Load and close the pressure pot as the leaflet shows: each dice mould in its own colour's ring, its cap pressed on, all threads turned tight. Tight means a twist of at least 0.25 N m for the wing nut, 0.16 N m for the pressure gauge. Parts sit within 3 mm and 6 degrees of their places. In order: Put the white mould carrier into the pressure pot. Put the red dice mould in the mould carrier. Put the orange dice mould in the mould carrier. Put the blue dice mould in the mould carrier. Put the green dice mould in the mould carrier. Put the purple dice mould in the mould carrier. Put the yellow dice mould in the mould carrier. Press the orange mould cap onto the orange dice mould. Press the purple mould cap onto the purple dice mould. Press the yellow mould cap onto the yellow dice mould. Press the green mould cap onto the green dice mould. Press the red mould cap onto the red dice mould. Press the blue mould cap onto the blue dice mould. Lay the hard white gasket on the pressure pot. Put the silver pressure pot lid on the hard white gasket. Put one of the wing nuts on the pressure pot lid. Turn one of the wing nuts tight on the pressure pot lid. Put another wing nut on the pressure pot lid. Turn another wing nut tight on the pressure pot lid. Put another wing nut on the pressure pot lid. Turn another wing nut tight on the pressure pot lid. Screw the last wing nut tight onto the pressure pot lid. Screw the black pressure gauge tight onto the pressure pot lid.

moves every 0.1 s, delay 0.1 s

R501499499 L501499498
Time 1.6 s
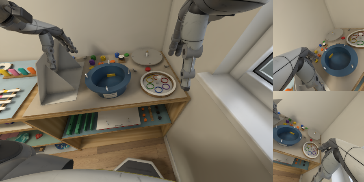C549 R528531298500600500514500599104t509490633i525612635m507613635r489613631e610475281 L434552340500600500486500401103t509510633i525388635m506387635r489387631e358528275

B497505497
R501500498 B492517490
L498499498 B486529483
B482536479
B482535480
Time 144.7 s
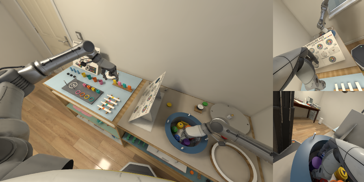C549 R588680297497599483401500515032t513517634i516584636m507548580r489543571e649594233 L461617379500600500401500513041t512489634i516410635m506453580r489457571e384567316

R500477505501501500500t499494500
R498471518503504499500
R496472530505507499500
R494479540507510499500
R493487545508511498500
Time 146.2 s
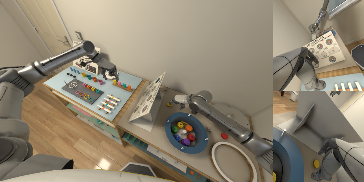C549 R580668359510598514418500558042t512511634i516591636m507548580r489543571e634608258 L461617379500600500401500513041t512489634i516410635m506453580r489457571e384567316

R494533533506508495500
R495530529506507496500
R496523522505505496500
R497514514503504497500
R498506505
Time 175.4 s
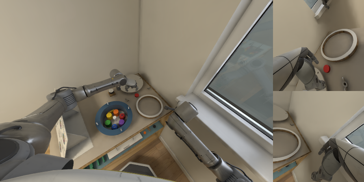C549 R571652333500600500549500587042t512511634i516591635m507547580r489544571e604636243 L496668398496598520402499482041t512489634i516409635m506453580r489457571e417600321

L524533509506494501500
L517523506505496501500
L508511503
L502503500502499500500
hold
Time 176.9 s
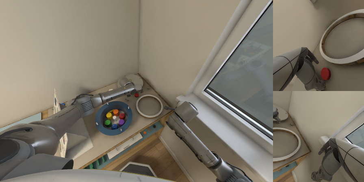C549 R571652333500600500549500587042t512511634i516591635m507547580r489544571e604636243 L506684404492596528404500472041t512489634i516409635m506453580r489457571e434609319

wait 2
L498506499t501496500i501503500
L497513499t501492500i500507500
L498515499t502490500i500510500
L499513499t502491500i500511500
Lt501493500i500511500
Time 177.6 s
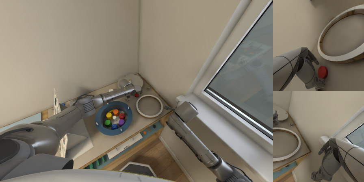C549 R571652333500600500549500587042t512511634i516591635m507547580r489544571e604636243 L506689404492596528404500472031t513482634i516416635m506453580r489457571e436610319

L500501498t500502500i500505500
Lt499500499i500504499
Lt501490498i502512497m500500498r500499498
Lt502478496i503523494m501500496r500500497
Lt502476495i504525493r500500497
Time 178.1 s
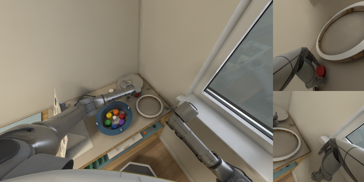C549 R571652333500600500549500587042t512511634i516591635m507547580r489544571e604636243 L506690404492596528404500472023t514478633i516424635m506453580r489457571e437611319

Lt501478495i503525493m500500497r500500497
Lt501478494i503525492m500500497r500500497
L499497498t502478494i503524493m500500497r500500497
L498486497t501478494m500500497r500499497
L497474493500501500500t501481495i502520494m500500497r500499497
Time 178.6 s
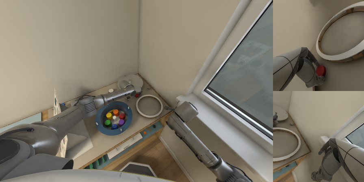C549 R571652333500600500549500587042t512511634i516591635m507547580r489544571e604636243 L505690404492596528404500472019t514475634i517427635m507453574r489456565e436611319

L491469484500507500500t501484496i502517495m500500497r500499497e468489502
L486470474500513500500t501481495i502519494m500500497r500499497e459484502
L481473467500517500500t501478494i503521493m500499497r500499498
L480476463499519500500t502477494i503523493r500498499
L480477463499519499500t502477494
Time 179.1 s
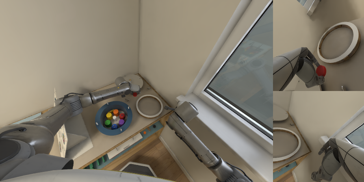C549 R571651333500600500549500587042t512511634i516591635m507547580r489544571e604636243 L500676394496595530401500488019t514475634i516427635m507452569r489455561e417605318

L480478463499519499500t502477494
L479478462498519500500t501477494
L480477462498518500500t501477494i503522493
L480477463498518500500t501477494
L480478462499519500500t501477494
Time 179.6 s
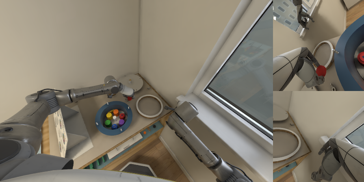C549 R571651333500600500549500587042t512511634i516591635m507547580r489544571e604636243 L490663374507595530403500523019t514475634i516427635m507452568r489453560e397594314

L480483462499519500500t502477494
L481491463498519500500t502477494
L481505464498519501500t501477494
L481516465499518501500t501477494
L485517472499514500500t501477494
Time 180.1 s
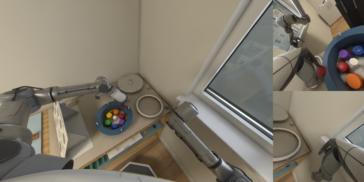C549 R571651334500600500549500587042t512511634i516591635m507547580r489544571e604636243 L478659352517595525418499558019t514475634i516427635m507452568r489453560e383585308

L490512480499510500500t501477494
L495506488t501477494
L499502495499502500500t500484496i503515496
Lt500491498i502509498r500500499
Lt499490498
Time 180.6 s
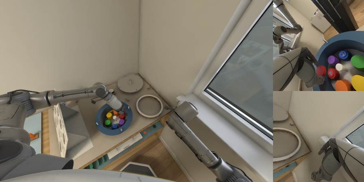C549 R571651334500600500549500587042t512511634i516591635m507547580r489544571e604636243 L475664345520595522426500567020t514476634i516427635m507452568r489453560e382586306

Lt500490498
Lt500489498
Lt500489498
Lt500489498r500500501
Lt500489498
Lt500489498
Lt500489498
Lt500489498
L502505498t500489498
L504517498t500489498
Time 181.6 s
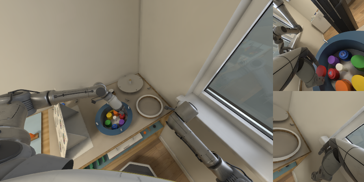C549 R571651334500600500549500587042t512511634i516591635m507547580r489544571e604636243 L475664345520596522426500567021t514477634i517426635m507452568r489453560e382586306

L504526499t500489498
L503529499t500488498i501511498
L501525499t500485497i501513497e510512501
L501518498t501483496i502516496
L500511498t501481495i503519494
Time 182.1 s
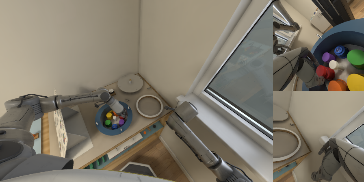C549 R571652334500600500549500587042t512511634i516591635m507547580r489544571e604636243 L476677345520596521426501568021t514477634i516426636m507452568r489453560e386593306

L500509498t501483496i503517495
L500507499t500489498i501510498r500500499
L500504499500500501500t500486497i501512497
Lt501483497i502515497
Lt501481496i502517496
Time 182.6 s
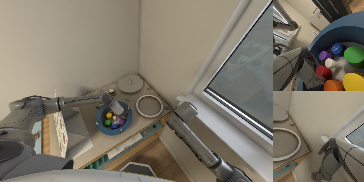C549 R571652334500600500549500587042t512511634i516591635m507547580r489544571e604636244 L476681346520596522426500567022t514478634i516426635m507452568r489453560e387595306

Lt501478495i503520495r500500501
Lt501476494i503522493
Lt502475494i504523493
L500499499500500500500t502475494i503523493
Lt502475494
Lt502475494
Lt502475493
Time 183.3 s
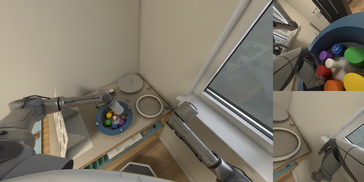C549 R571652334500600500549500587042t512511634i516591635m507547580r489544571e604636243 L476680345520596522426500568022t514477634i516426635m507452568r489453560e387595306

L500499499t502475493
Lt502475493
Lt502475494
Lt502475494
Lt502475494
Lt501487497i502512497
Lt500500499i500500501
Lt500501500i500499500
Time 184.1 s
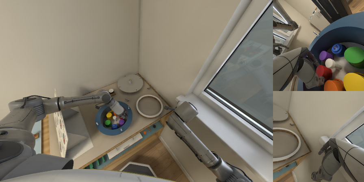C549 R571652334500600500549500587042t512511634i516591635m507547580r489544571e604636243 L476680345520596522426500568023t514478634i516425635m507452568r489453560e387595306

hold
Lt500500501i500500499
Lt500501500i500499500
Lt499504500i500495500m500500501
Lt499505500i500492500m500501506r500502505
Lt499503500i500494500m500502508r500501505
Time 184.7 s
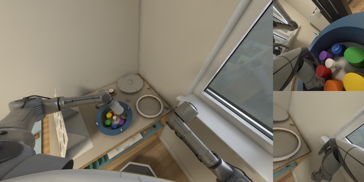C549 R571652334500600500549500587042t512511634i516591635m507547580r489544571e604636243 L476680345520596522426500568029t513482634i516420635m507452569r489453561e387595305

Lt500499500i500498500m500501508r500501506
Lm500500506r500501505
Lt500499500r500502505
hold
Lm500500501
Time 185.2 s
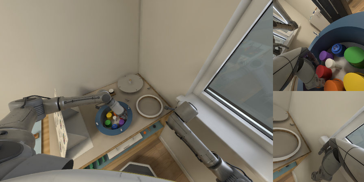C549 R571652334500600500549500587042t512511634i516591635m507547580r489544571e604636243 L476680345520596522426500568031t513482634i516416635m507453579r489456571e387595305

hold
L501493499t499504500i500496500
L501482499
L499469500
L496456501
L488456508499496500500
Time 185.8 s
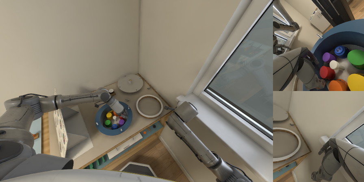C549 R571652334500600500549500587042t512511634i516591635m507547580r489544571e604636243 L476671345520596522426500567037t513486634i516413635m507453580r489457571e383588306

L477467517498489501500
L468478524498484501500
L463484529498481501500
L461489531498481501500e486482492
L460492530499482500500
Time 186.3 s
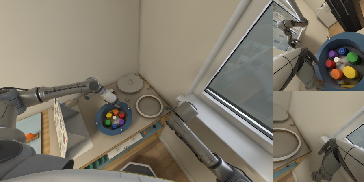C549 R571652334500600500549500587042t512511634i516591635m507547580r489544571e604636243 L460656357512597523411500547037t513486634i516412635m507453580r489457571e374577302

L461494530499482500500
L461496530498482500500
L461495531499482501500
L460496530499481501500
L460496530499481501500
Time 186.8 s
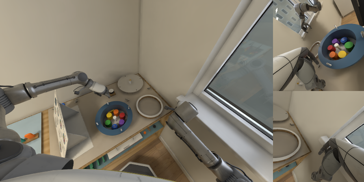C549 R571652334500600500549500587042t512511634i516591635m507547580r489544571e604636243 L440654373505597523402501517037t513486634i516412635m507453580r489457571e371573299

L461496530499482501500e501495504
L461495531499482501500
L461495531499481501500
L462496530499481500500
L461496531499482500500
